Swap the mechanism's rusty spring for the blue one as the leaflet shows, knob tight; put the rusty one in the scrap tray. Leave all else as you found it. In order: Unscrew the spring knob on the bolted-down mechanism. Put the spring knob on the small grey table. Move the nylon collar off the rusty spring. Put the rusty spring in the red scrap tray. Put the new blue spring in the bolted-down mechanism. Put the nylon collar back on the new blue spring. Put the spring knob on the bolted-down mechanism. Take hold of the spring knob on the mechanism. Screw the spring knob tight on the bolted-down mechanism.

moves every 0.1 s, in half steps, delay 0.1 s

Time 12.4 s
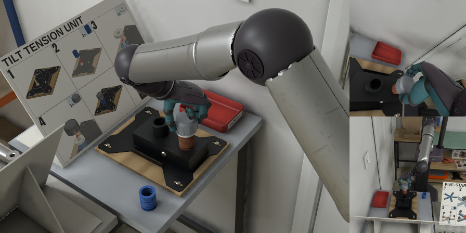C540 R495673453500600500584500555048t515514625i524577626m506577626r490540566l478539560e527579378

R502498498500370500500t501520497m500493498l501501497
R504498498502364500500t500522496i500490499m500490498r500500497e591444483
R504498500502368500500t499521496r500500497l501500498
R504498500500374500500l500500498
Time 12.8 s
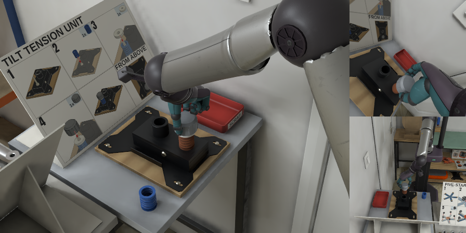C540 R495673453500600499528500596046t517516624i524577625m506578625r490540563l479540557e539569373

R504500500500386500500r500500497l500500498
R504500500500398502500l500500498
R504500500500408502500
R504502500500410502500r500501497l500501498e658560601
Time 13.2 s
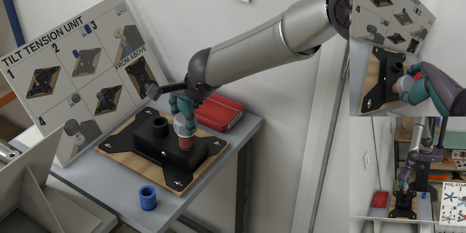C540 R495673453501600499459501591046t516516624i524576625m507578625r490540560l479540554e557566379

R502500500500408502500
R502500502500404502500
R502498502498394502500t499521496r500501499l500501498
R502498502498382502500
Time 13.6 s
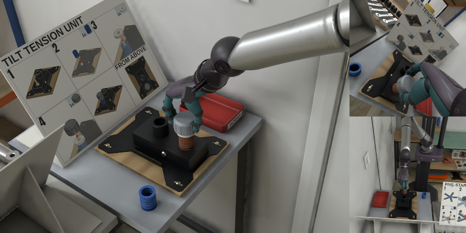C540 R495673453502600500417501556046t516516624i524576625m506578625r490541557l478541552e583579396

R502498502498372502500
R502498502498364502500r500501499
R502498502498362502500e436636572
R502498500496360502500
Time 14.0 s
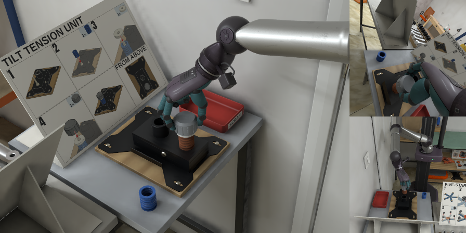C540 R495673453501600501401502486046t516516625i525576626m507577625r490542556l478542551e595607413

R502498500496390500500
R500498498496434500500
R500498498
hold
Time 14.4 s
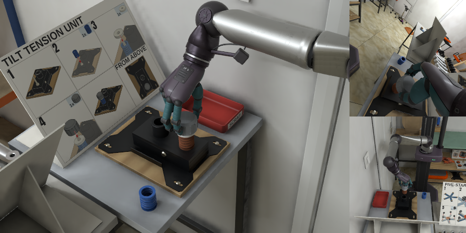C540 R495673453500600500432500427046t517516625i525576626m507578625r490542556l478542551e580620420

R500498498500498500500
Rt497521495
Rt497520496
R500498498500502500500t498510498i499496499m500495499
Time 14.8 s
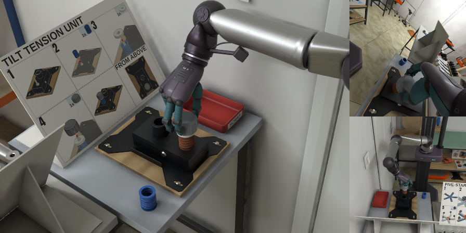C540 R495672453500600500434500425046t516517624i525576626m507578625r490542556l478542551e579621420

R498498498500506500500t501500500i500501500m500500501
R498498500500518500500t500497500i500502500m500502500
R498498500500534500500t500496500i500504500m500504500
R500500500500566500500t499494500i500508500m500507499r500499502l500499502
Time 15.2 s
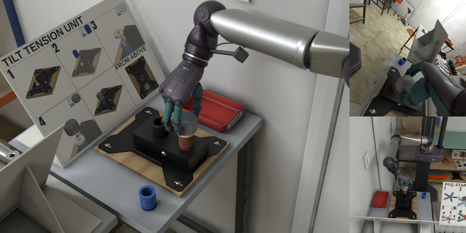C540 R495672453500600501432500427049t517514625i525578626m507579626r490542556l478542551e580620420

R502500498500598500500i499507500m500505500r500499504l500499503e589452471
R504498498500624500500t499497500i499504500m500502500r500497505l501498506
R502496496500634502500i499500500r500499506l500500504
R500498496500634504500l500500502
